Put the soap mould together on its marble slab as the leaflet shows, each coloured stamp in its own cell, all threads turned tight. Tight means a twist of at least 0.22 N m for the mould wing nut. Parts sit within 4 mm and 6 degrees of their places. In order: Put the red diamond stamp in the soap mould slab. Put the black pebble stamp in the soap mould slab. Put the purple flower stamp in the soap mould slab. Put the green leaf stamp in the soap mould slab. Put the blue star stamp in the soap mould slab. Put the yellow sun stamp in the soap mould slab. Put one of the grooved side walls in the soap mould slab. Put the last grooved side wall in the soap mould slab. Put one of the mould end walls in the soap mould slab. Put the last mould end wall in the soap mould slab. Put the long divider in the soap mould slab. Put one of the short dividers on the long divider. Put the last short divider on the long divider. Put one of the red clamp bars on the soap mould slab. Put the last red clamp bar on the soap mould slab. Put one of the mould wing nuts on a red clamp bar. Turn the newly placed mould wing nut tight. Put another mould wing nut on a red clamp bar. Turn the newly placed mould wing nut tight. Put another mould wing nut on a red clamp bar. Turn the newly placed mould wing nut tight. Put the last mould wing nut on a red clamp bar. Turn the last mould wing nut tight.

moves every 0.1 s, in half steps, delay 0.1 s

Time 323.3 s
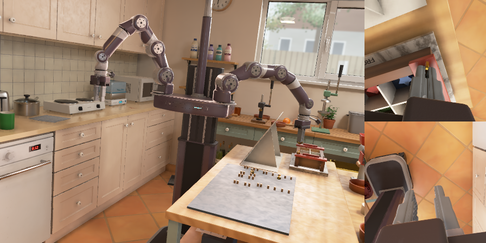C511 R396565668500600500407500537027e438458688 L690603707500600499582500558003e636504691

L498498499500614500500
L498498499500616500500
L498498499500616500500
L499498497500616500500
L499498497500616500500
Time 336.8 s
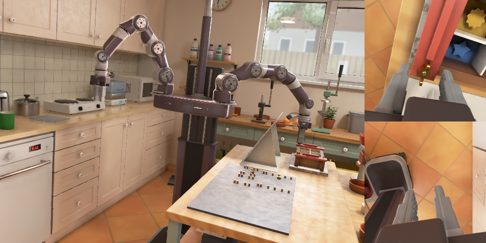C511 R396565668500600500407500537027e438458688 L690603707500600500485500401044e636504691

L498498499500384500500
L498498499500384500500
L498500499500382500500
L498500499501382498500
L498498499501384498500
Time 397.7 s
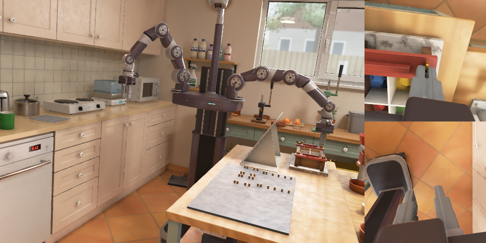C511 R421565733500600500407500537027e463458753 L719603695500600499585499447003e662509713

L500498500500618500500
L500498500500616500500
L500498500500616500500
L500498500500616500500
L500498500500616500500
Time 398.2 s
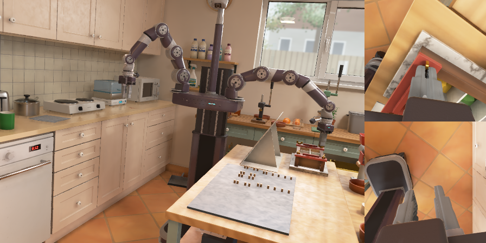C511 R421565733500600500407500537027e463458753 L719603695500600499490499401003e662509713

L500498500500618500500
L500498500500618500500
L501498498498616499500
L501498498498616499500
L501498498498618499500
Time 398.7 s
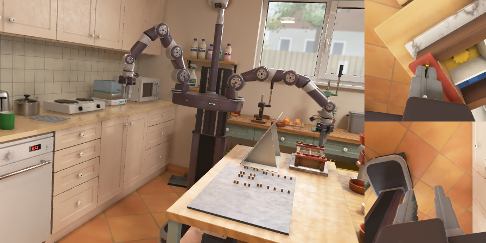C511 R421565733500600500407500537027e463458753 L719603695499600499403499476003e662510713

L499498497498616499500
L499498497498616499500
L499498497498616499500
L498498499498618499500
L498498499498618499500
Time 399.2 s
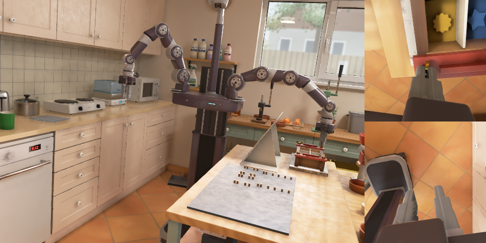C511 R421565733500600500407500537027e463458753 L719603695500600499436500577003e662509713

L498498499500616500500
L498498499500608500500
L498498499498568499500
hold
hold
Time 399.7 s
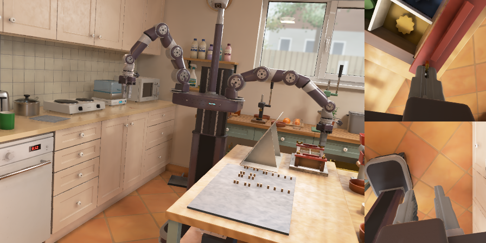C511 R421565733500600500407500537027e463458753 L719603695500600499505501600003e662509713

L498498499500500500500
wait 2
L498498499500500500540
L498498499500500500540
L497498501500500500529
hold
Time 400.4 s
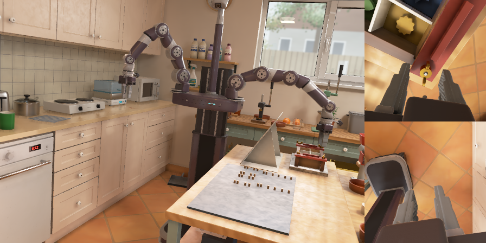C511 R421565733500600500407500537027e463458753 L719603695500600499505501600044e662510713

L499498502500492500500
L499498502500450500500
L497498501500406500500
L497498501500388500500
L497496501500384500500
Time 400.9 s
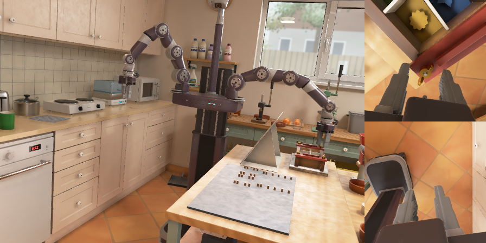C511 R421565733500600500407500537027e463458753 L719603695500600499449501586044e662510713

L499496502500384500500
L499498502500384500500
L497498501500384500500
L497498501500384500500
L497498501500384500500
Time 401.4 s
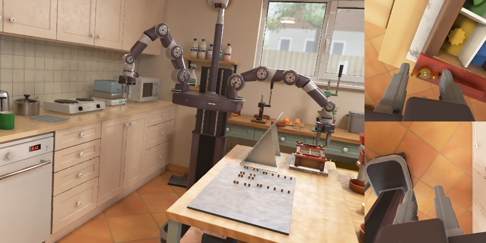C511 R421565733500600500407500537027e463458753 L719603695500600499400500492044e662509713

L497498501500382500500
L500498500500384500500
L499498502499384502500
L497498501499384502500
L497498501500384500500
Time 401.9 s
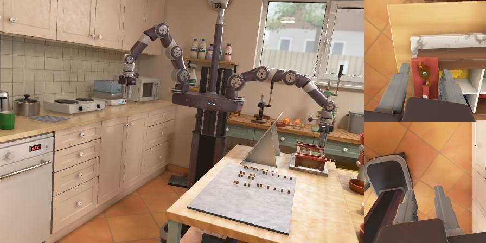C511 R421565733500600500407500537027e463458753 L719603695500600499464499407044e662509713

L497498501500384500500
L499498502500382500500
L500498500500384500500
L500498500500384500500
L497498501500384500500
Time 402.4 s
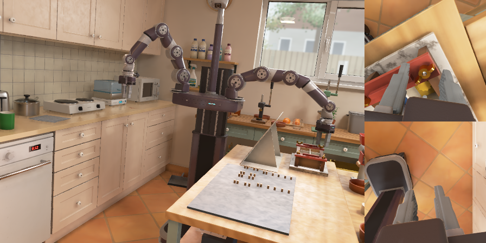C511 R421565733500600500407500537027e463458753 L719603695500600499559500419044e662509713

L497498501500384500500
L499496502498384499500
L499496502498384499500
L497498501500382500500
L497498501502384501500
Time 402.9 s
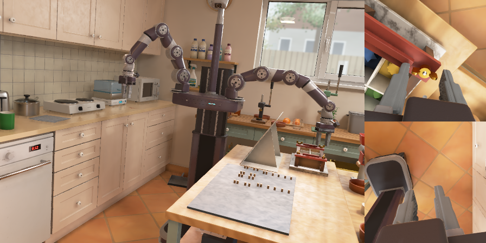C511 R421565733500600500407500537027e463458753 L719603695500600499596501529044e662509713

L500498500500384500500
L500498500501392498460
L497498501500434500460
L497498501500478500462
hold
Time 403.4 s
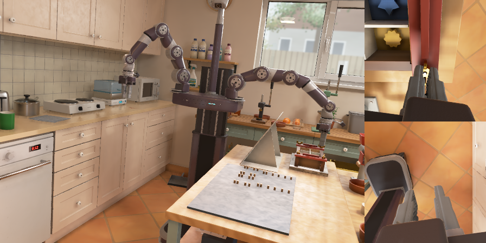C511 R421565733500600500407500537027e463458753 L719603695500600499551501586003e662509713

hold
L497498501500500500500
L497498501500508500500
L497498501500548500500
L497498501500590500500
L497498501500608500500
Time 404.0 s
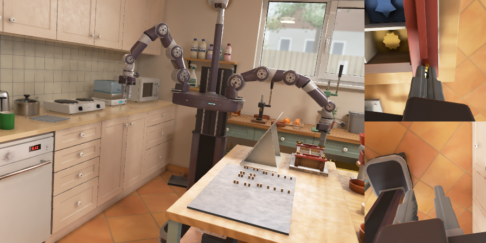C511 R421565733500600500407500537027e463458753 L719603695500600499571500570003e662509713

L497498501500610500500
L499498502500612500500
L499498502500612500500
L499498502500612500500
L500498500500612500500
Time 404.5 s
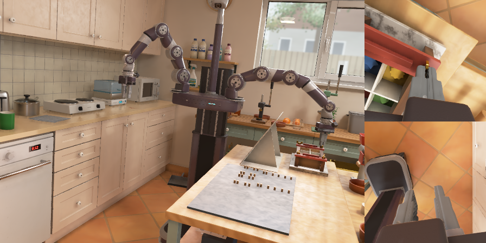C511 R421565733500600500407500537027e463458753 L719603695500600499596500472003e662509713

L500498500500612500500
L500498500500612500500
L500498500500612500500
L500498500500612500500
L500498500500612500500
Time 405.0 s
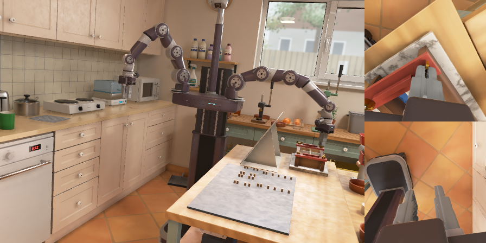C511 R421565733500600500407500537027e463458753 L719603695500600499521499402003e662509713

L500498500500612500500
L500498500500612500500
L500498500500610500500
L500498500500598500500
L500498500500582500500
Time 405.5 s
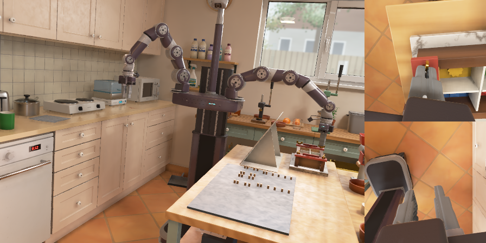C511 R421565733500600500407500537027e463458753 L719603695500600499426499433003e662509713

L501498498500568500500
L501498498500556500500
L501498498498532499500
L499498497498512499500
hold
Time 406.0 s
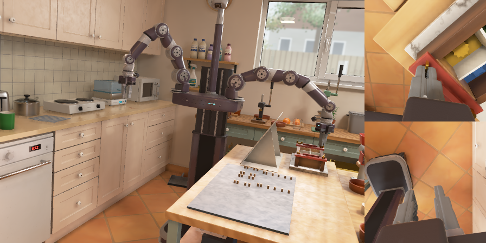C511 R421565733500600500407500537027e463458753 L719603695499600499403499474003e662510713

hold
L500498500500500500500
hold
hold
hold
L498498499500500500510
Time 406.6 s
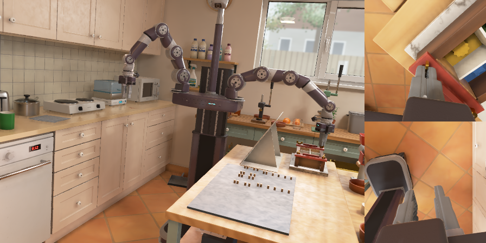C511 R421565733500600500407500537027e463458753 L719603695499600499403499474003e662510713

hold
hold
hold
L499494502500500500527
L499484502
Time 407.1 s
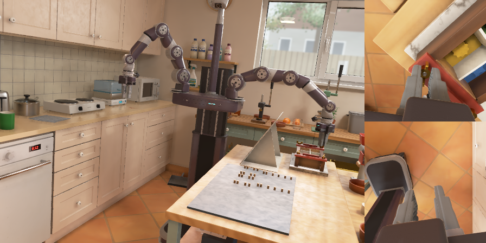C511 R421565733500600500407500537027e463458753 L719603695499600500403499475028e662510713

L495468502499500497500
L486450504
L475436509
L455430516
L438430521
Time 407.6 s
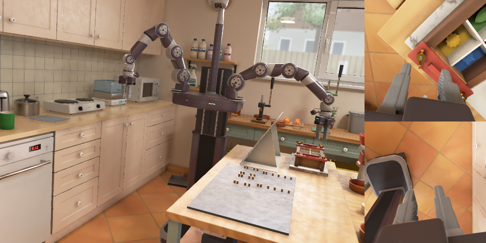C511 R421565733500600500407500537027e463458753 L714589697501600499403501475040e657494715

L430434524
L436442522
L452458517
L469476511
hold
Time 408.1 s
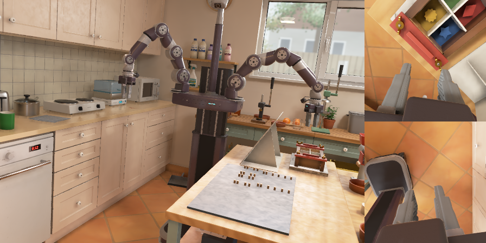C511 R421566733500600500407500537027e463458753 L700576701501600499403501474040e646477718

L496498503
hold
hold
hold
hold
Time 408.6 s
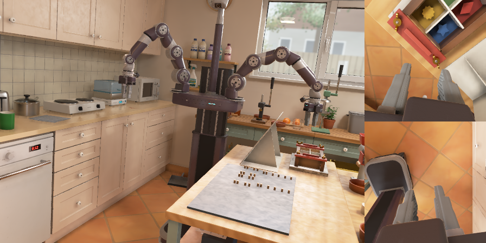C511 R421565733500600500407500537027e463458753 L700576702500600499403500474040e646477718

hold
hold
hold
hold
hold
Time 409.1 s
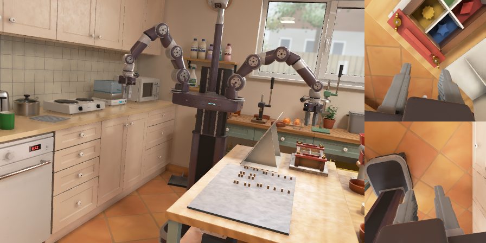C511 R421565733500600500407500537027e463458753 L700576702500600499403500474040e646477718

hold
hold
hold
hold
hold
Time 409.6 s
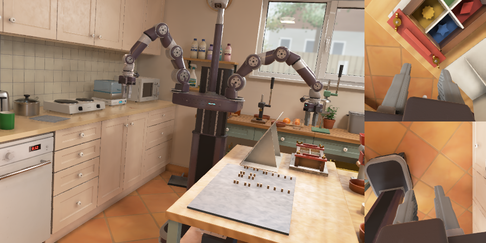C511 R421565733500600500407500537027e463458753 L700576702500600499403500474040e646477718

done
